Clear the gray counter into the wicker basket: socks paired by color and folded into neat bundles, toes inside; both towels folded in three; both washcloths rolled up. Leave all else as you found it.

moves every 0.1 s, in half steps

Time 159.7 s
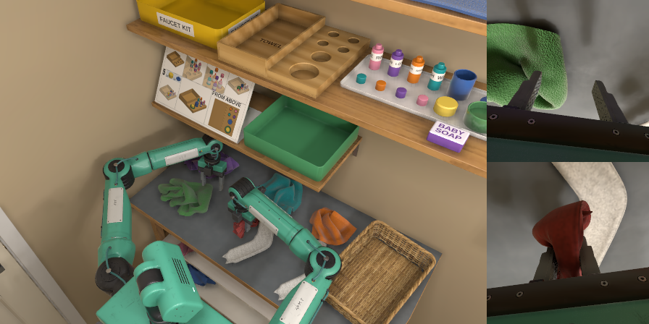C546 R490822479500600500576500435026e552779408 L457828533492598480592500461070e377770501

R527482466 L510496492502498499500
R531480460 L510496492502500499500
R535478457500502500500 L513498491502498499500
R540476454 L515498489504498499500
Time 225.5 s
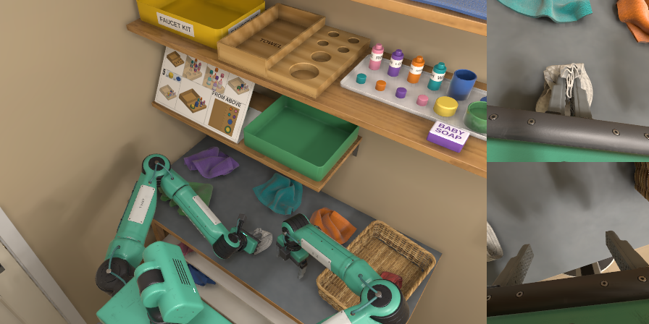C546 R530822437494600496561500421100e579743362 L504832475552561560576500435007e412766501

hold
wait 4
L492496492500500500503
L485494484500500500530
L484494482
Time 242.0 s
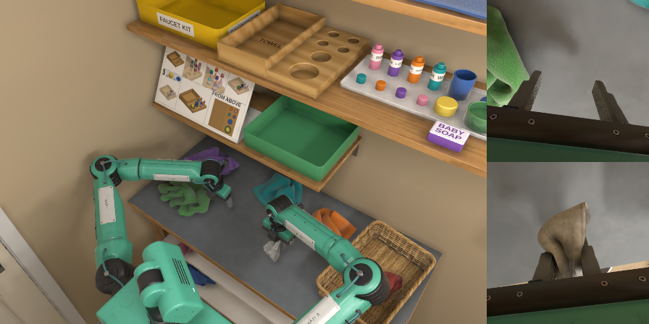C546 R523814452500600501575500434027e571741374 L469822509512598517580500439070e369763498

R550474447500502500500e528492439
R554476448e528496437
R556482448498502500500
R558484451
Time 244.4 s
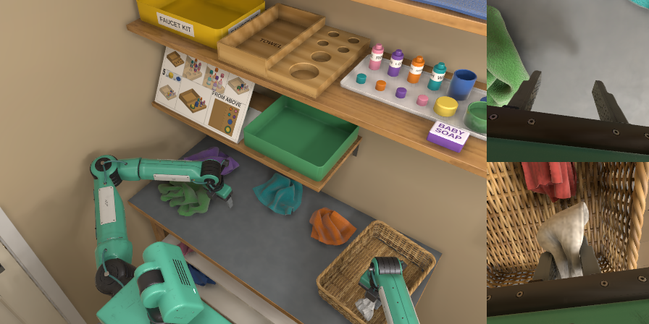C546 R596828403500600500570500429027e590761311 L469822509512598517580500439070e369763498

R499550498
R499540498
R499522498
hold
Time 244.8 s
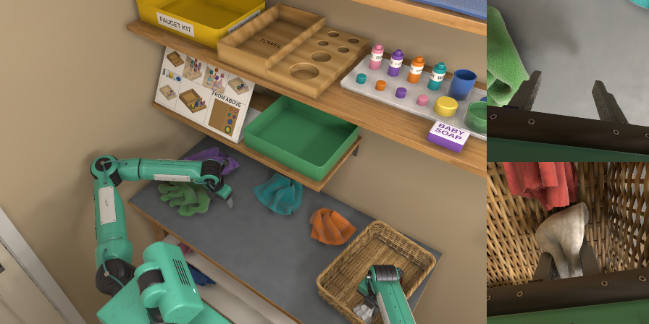C546 R597837403500600500570500429027e591764311 L469822509512598517580500439070e369763498

hold
R498498500
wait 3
R498498501
hold
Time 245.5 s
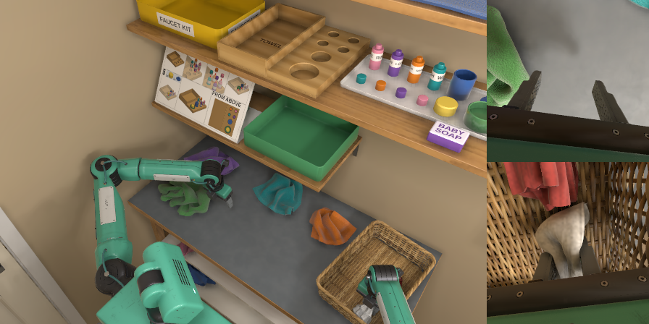C546 R596837403500600500570500429027e591764312 L469822509512598517580500439070e369763498

hold
hold
R499500498500500500516
R499502498500500500532
R498502500
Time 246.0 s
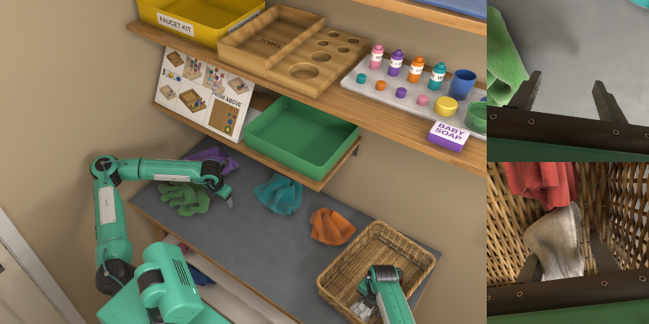C546 R597837403500600500570500429058e591764312 L469822509512598517580500439070e369763498

hold
hold
R499502498500500500516
hold
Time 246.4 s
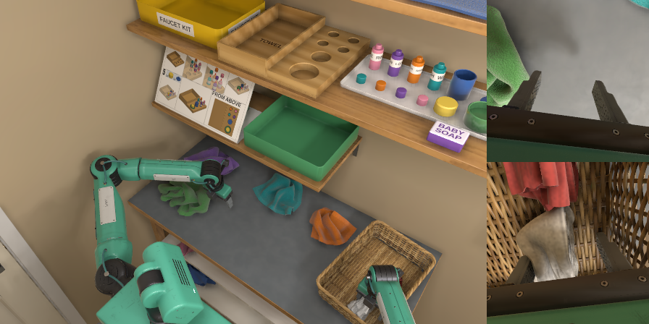C546 R596837403500600501570500429075e591764312 L469822509512598517580500439070e369763498

hold
hold
hold
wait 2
R498472500
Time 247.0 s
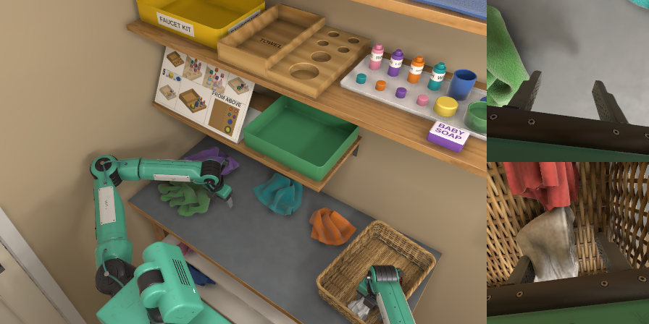C546 R596837403500600501570501429075e591764311 L469822509512598517580500439070e369763498

R498442501
R496428501e495474503
R495424503498502500492e494470507
R501426511e496472516
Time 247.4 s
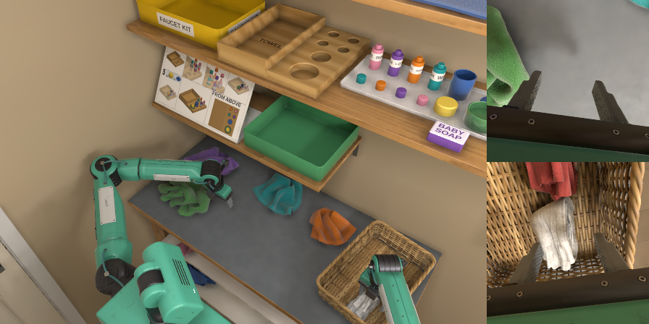C546 R596821404500600500569500428067e590760311 L469822508512598517580500439070e369763498

R507430520500500500489e498474526
R513436530e497472536
R515446533
R509466523
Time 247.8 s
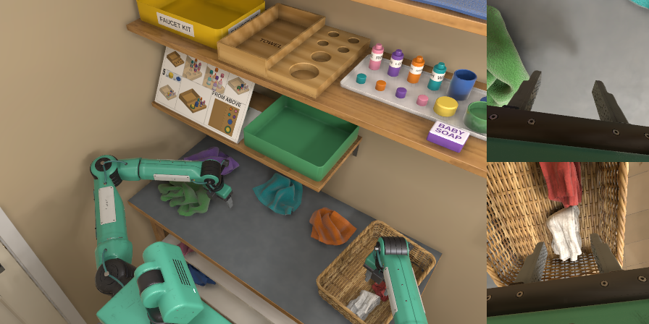C546 R599808411500600500570500428059e589754317 L469822509512598517580500440070e369763498

hold
hold
hold
hold
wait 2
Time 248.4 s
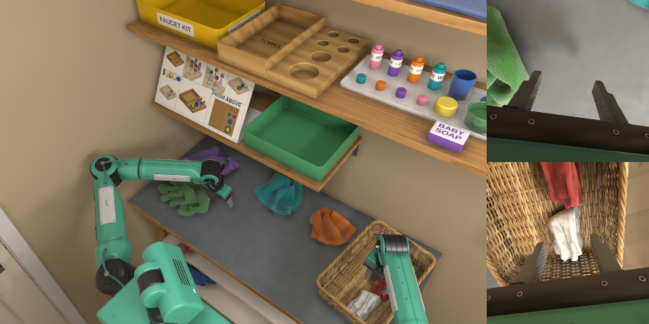C546 R599808411500600500570500428059e589754318 L469822509512598517580500439070e369763498

R492498500500498500500 L515500489500498500497
R484496500500496500497 L534500480500498500494
R478496499500494500500 L552500472500498500500
R472496497500494500500 L562500466500496500495
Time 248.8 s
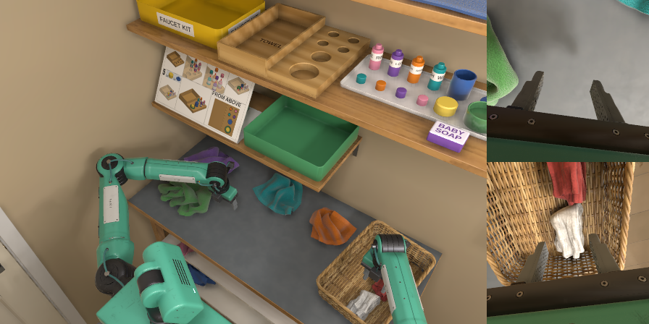C546 R596808411500600500572500430056e589753318 L476822505512598517580500441064e376762500

R468496498500492500500 L569502462500496500500
R468496498500492500496 L573504465500496498496e583488504
R468496498500492500500 L575504465500496498500
R468496498500492500500 L575502465500496498496
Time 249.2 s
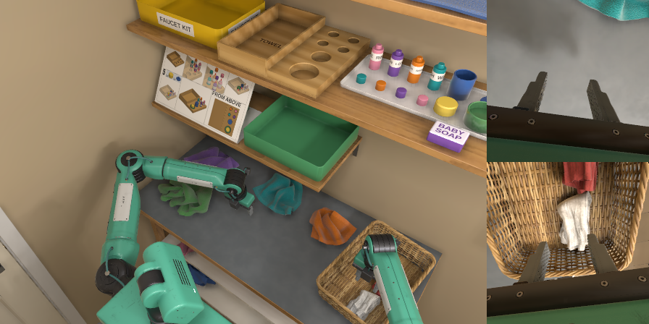C546 R589808411500600500576500435052e589753317 L492823497511598517582500443055e394760501

R466496498500492500500 L574504467500496500500
R466496498500492500495 L574506469500496500496
R466498498502492500500 L573506471500494498500
R466498498502492499500e498492500 L575506471500494498496
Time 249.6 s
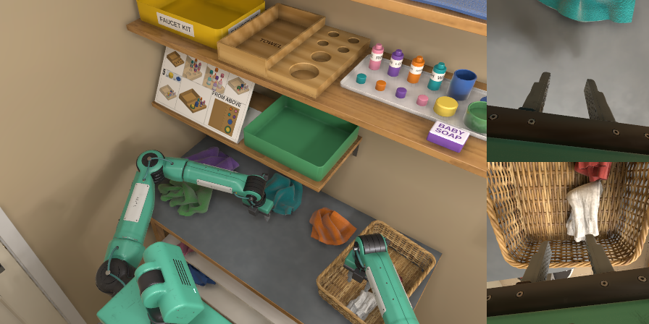C546 R582808410500600500580500439047e588753317 L509825491511598518585500447047e412760499

R468498496502492499500 L575506471
R468496496502490499495 L577508474500496500497
R468498498504490499500 L576510478e581506473
R468498498505492497497 L575510480500496498497
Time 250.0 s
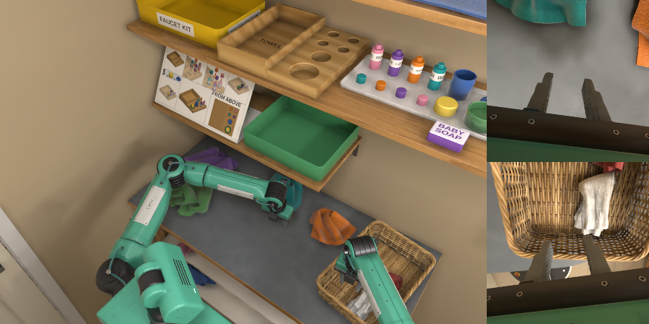C546 R576808410502600503584500445042e588752316 L527827485510598518586501449041e431761495

R466498496505492497500 L577508480500496498500
R466496496503492497497 L579510483500496498496
R470496497502492499500 L576512484500496498500
R470498497504492499500 L569512486500496498500
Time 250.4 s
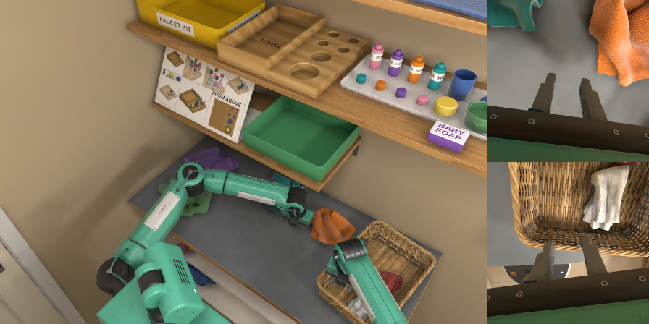C546 R570808409504600505586499450036e588752315 L542829482510598518588500452034e448764487

R474498496502492499500 L556508489500496498500
R480496497502494499500 L543506492
R487498501 L521502497
R494498500
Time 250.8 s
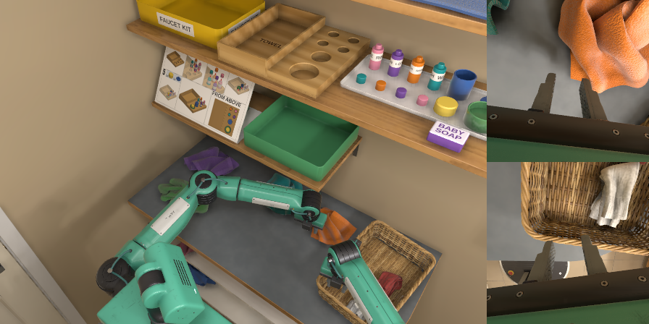C546 R566808409504600508589500454036e588752315 L555832480509598519589500454034e457767481

hold
L498498500500500500500
L498498500
hold
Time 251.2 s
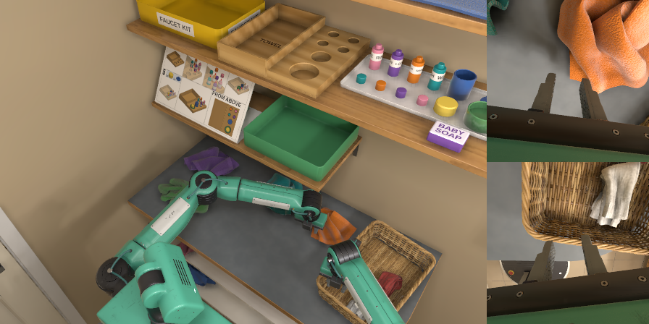C546 R565808409504600508589500454036e588752315 L555832480509598519589500454034e457767481

hold
hold
L496498501
R496498501 L493498502
hold
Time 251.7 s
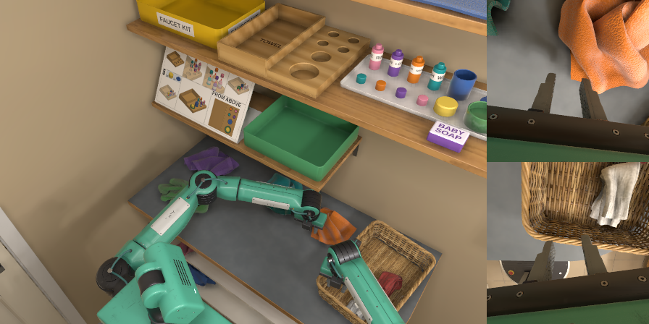C546 R565808409504600508589500454036e588752315 L554832480509598519589500454034e456767481

hold
hold
L504504499
L508512500
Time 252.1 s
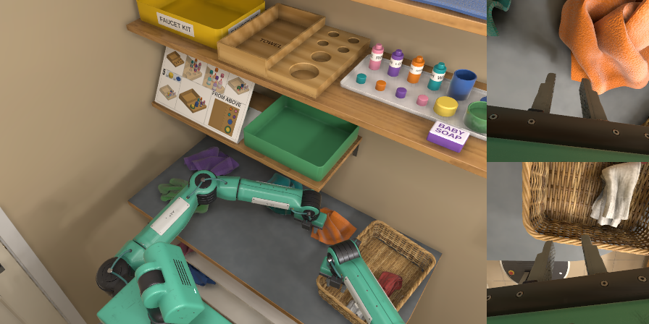C546 R565808409504600508589500454036e588752315 L555832480510598519589500454034e457767481

L508518500
L506520500
L502522500
L500520500
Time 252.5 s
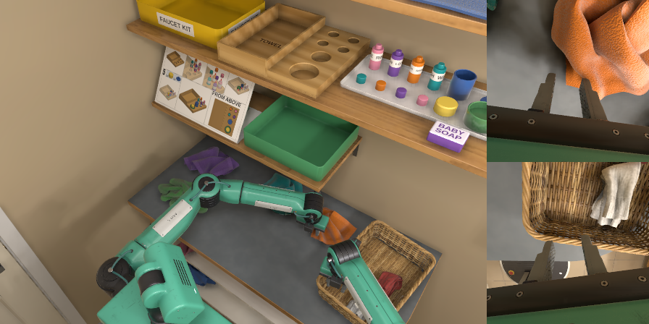C546 R565808409504600508589500454036e588752315 L557836480509598519589500454034e459770480

L498520500
L498518500
L498510500
hold
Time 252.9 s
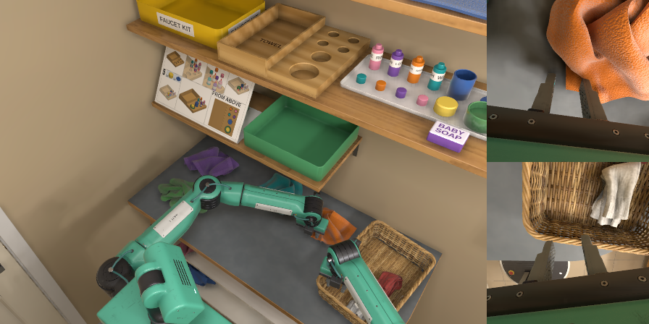C546 R565808409504600508589500454036e588752315 L557841480510598519589500454033e459772480

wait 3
L496502499
hold
hold
L498502500
hold
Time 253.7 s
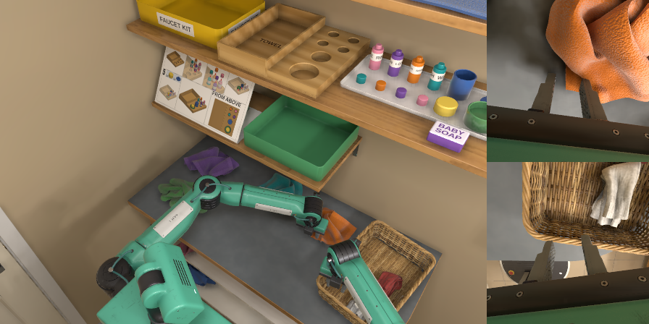C546 R565808409504600508589500454036e588752315 L557841480510598519589500454033e459772480

L496502499
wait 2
L496504499
L496504499500500500483
L496502499
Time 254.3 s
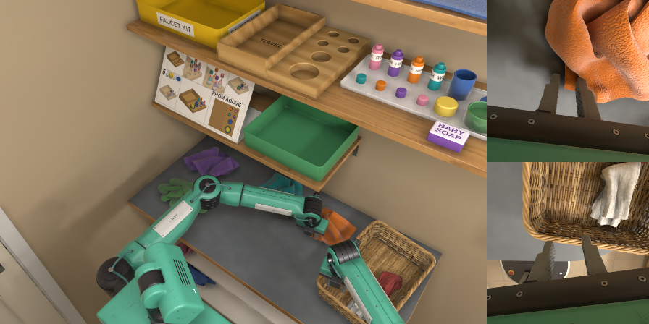C546 R565808409504600508589500454036e588752315 L557841480510598519589499454023e459772480

hold
L497502503500500502497
hold
hold
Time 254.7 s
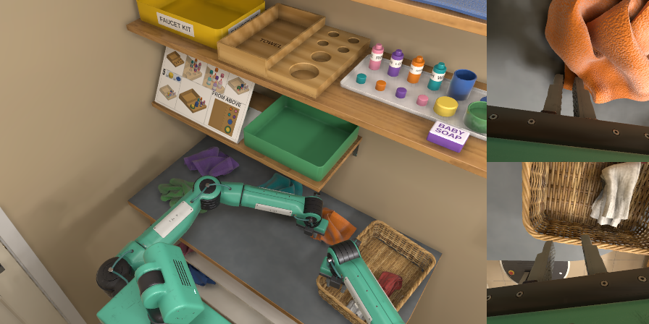C546 R565807409504600508589500454036e588752315 L557841480510598518588500453014e459772480

R498498500 L495502503500498500493
L496502501500498500493
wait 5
L496504501
hold
L498502501
hold
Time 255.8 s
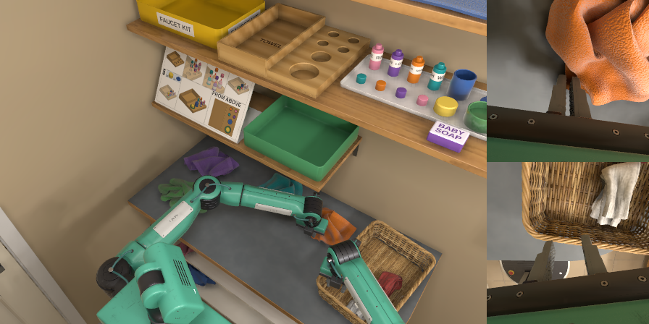C546 R565807409504600508589500454036e588752315 L557841480510598518589499454006e459772480

hold
hold
hold
hold
hold
L496504501
hold
hold
L498502501
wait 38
L492504500
L486502499
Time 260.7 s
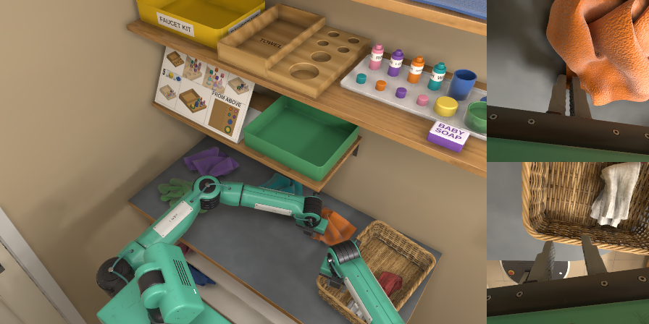C546 R565808409504600508589500454036e588752315 L556841480510598518589499454006e459772480

L480502499
L474502498500500502495
L470500497
L470502497
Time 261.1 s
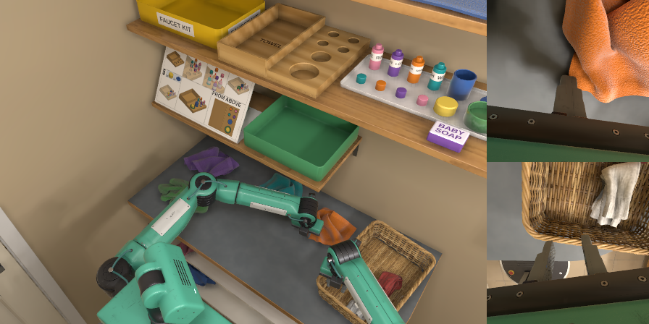C546 R565808409504600508589500454036e588752315 L552841480510598518589500454000e455771483

L472502497
L472502497
L472502497
L470502497
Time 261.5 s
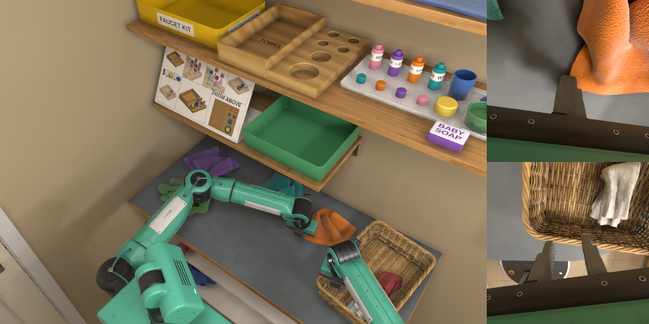C546 R565808409504600508589500454036e588752315 L547841479510598518589499454000e451770486

L472502497502500500500
L476502498
L482502498
L488502499
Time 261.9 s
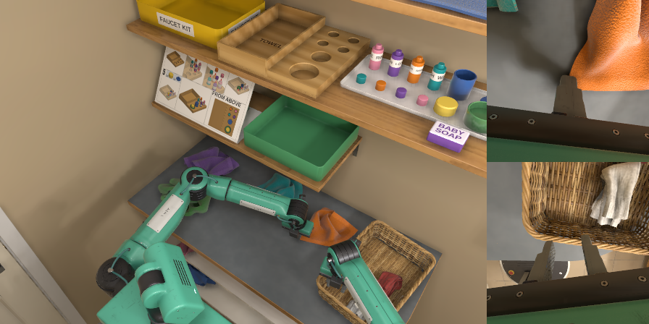C546 R565807409504600508589500454036e588752315 L543841478510598519589499454000e448769488

hold
hold
L494502500
L485502500
L478502499
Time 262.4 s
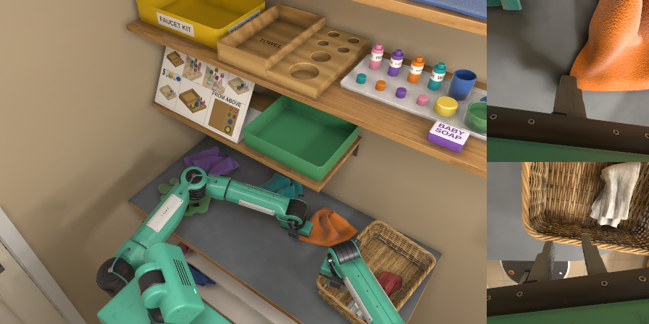C546 R565808409504600508589500454036e588752315 L542841478510598519589500454000e447769488

L472502497
L468502496
L462502497
L458502496
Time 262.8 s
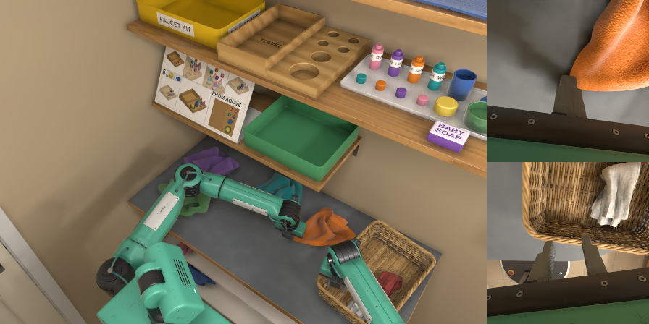C546 R565808409504600508589500454036e588752315 L536841477510598519589500454000e442768491

L456502495
L456502495
L454502495
L454502495
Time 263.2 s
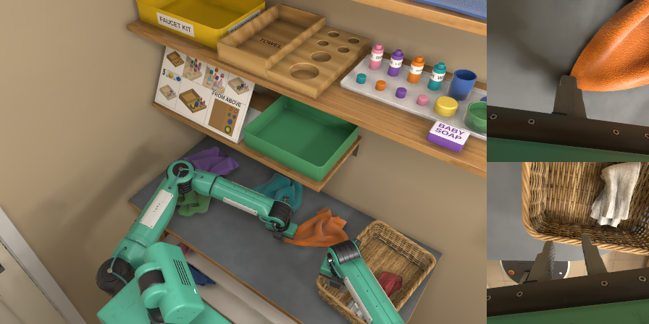C546 R565808409504600508589500454036e588752315 L527841476511598519589499454000e435767494

L456502495
L456502495
L456502493
L456502495
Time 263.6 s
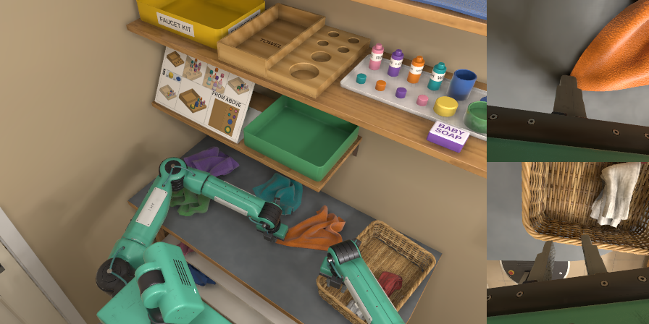C546 R565808409504600508589500454036e588752315 L519841475511598519589499454000e428766497

L456502495
L456502495
L456502495
L454502495
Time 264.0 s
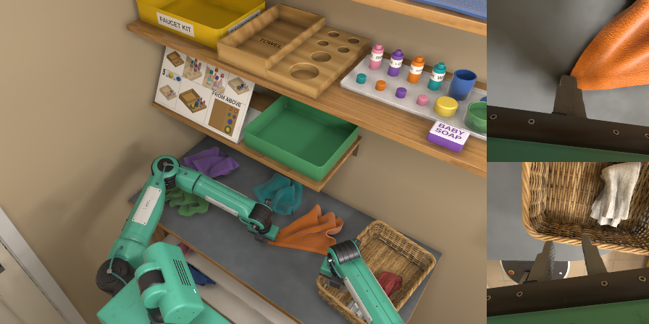C546 R565808409504600508589500454036e588752315 L510841474511598519589499454000e421765499

L454502495
L456502493
L456502495
L456502495
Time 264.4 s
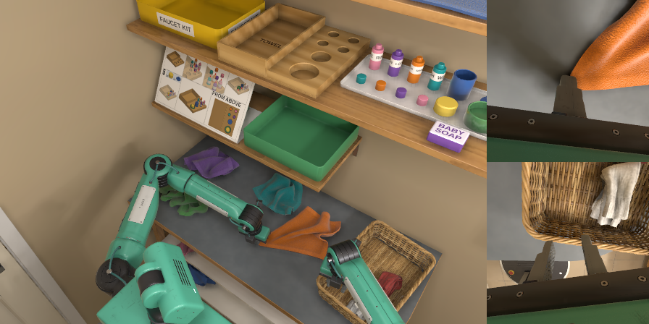C546 R565808409504600508589500454036e588752315 L502841473510598519589499454000e414765500

L454502495
L454504495
L456502495
L456502493
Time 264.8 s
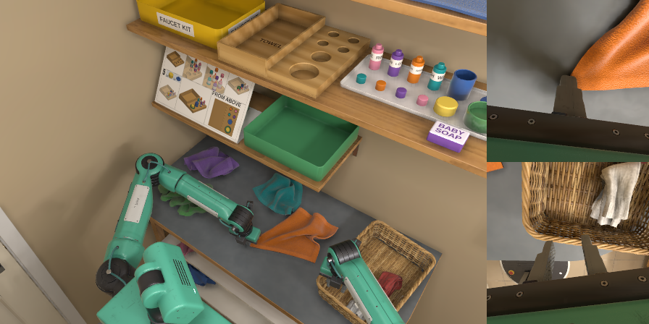C546 R565808409504600508589500454036e588752315 L493841472511598519589499454000e407765501

L460502494
L464502495
L468504496
L474502498
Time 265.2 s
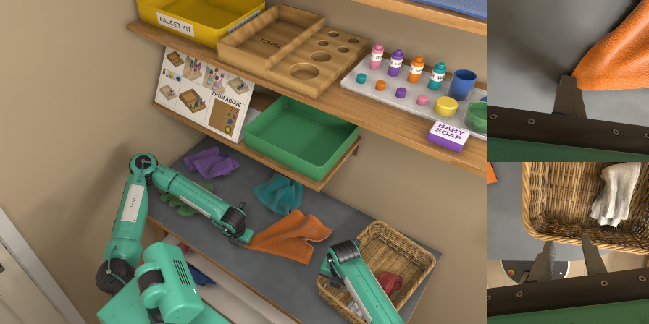C546 R565808409504600508589500454036e588752315 L487841471511598518589499454000e401765502

L482502498
hold
hold
hold
L496472499500500502510
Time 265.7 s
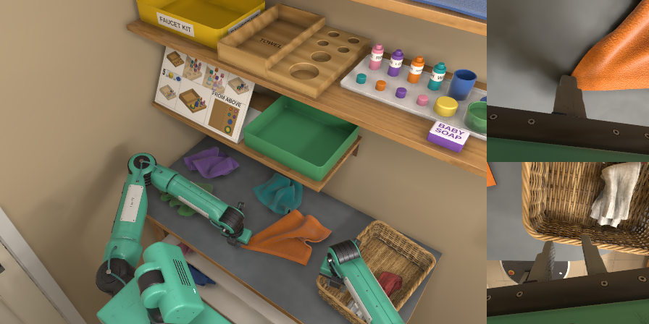C546 R565808409504600508589500454036e588752315 L486841470510598518589500454000e400765502

L494446500501498502524
L490434508504490499500
L486436515507482498518
L478436530509478498500
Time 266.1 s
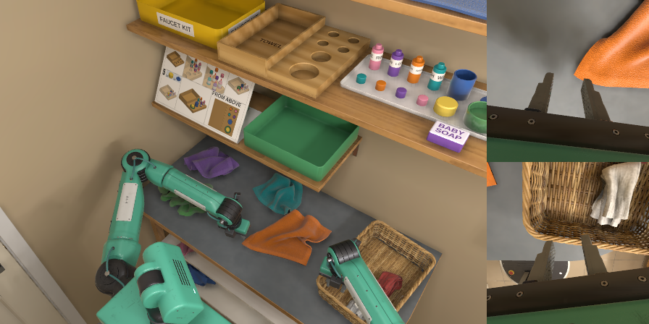C546 R565807409504600508589500454036e588752315 L484827473509597523593500462038e397759501

L471440542509476498512e465468491
L465446551509476498500
L463456550509480498500
L475474533504488499500
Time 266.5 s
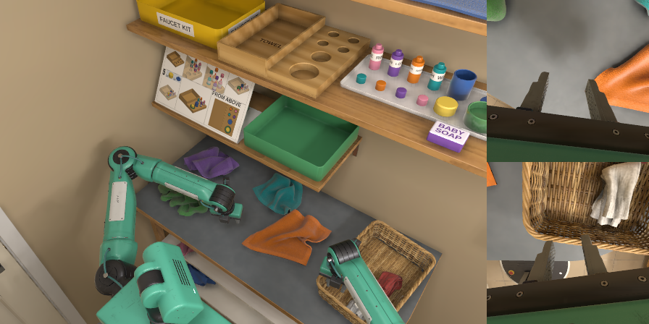C546 R565807409504600508589500454036e588752315 L477816484506595530597501478051e388754499

hold
hold
hold
hold
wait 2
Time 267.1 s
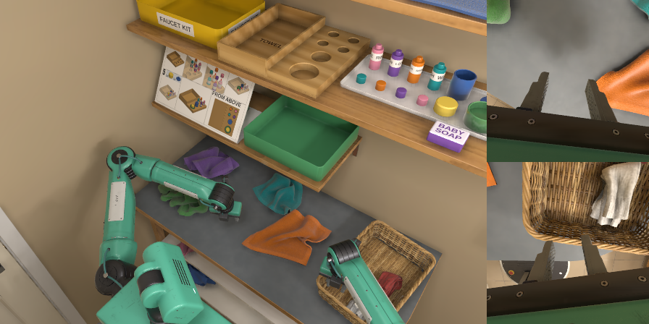C546 R565807409504600508589500454036e588752315 L477816484506595530598501478051e386753499

L499500498
hold
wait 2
B500496500
B500483500
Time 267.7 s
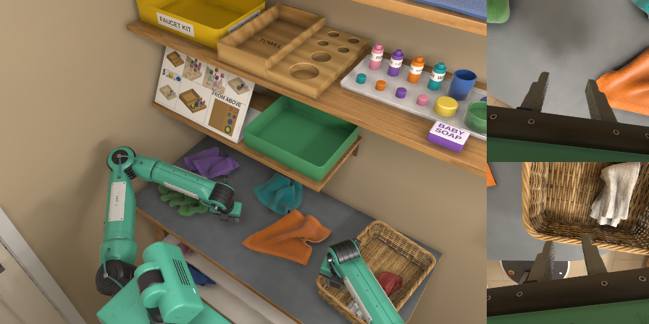C546 R566807408504600508589500454036e588752314 L477816484506595530598501478051e387753499

B500468500
L508496492502500500500 B500459500
L508496492 B500460500
B500469500
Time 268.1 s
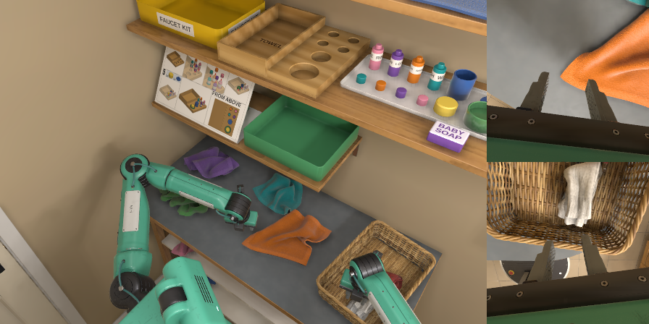C546 R579808398504600508589500454036e601752304 L491816473506595530598501478051e400753489

B500485500
hold
hold
hold
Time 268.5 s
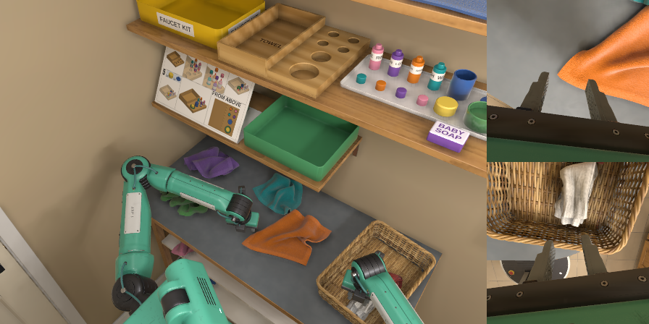C546 R580807397504600508589500454036e604751303 L492817472506595530598501478051e402754487

hold
hold
hold
hold
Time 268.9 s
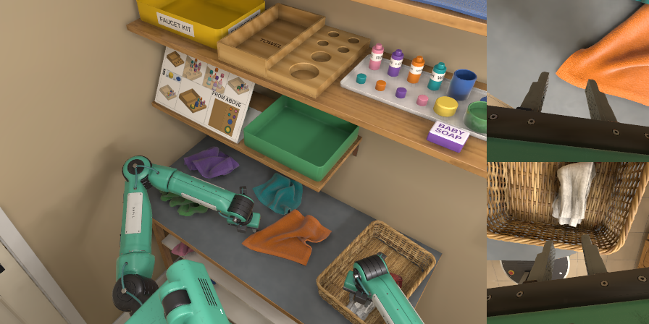C546 R581808396504600508589500454036e604752302 L493816472506595530598501478051e403753487

L479492517500494500503
L462482538502488499506
L446476552504482499500
L440474557504480499503
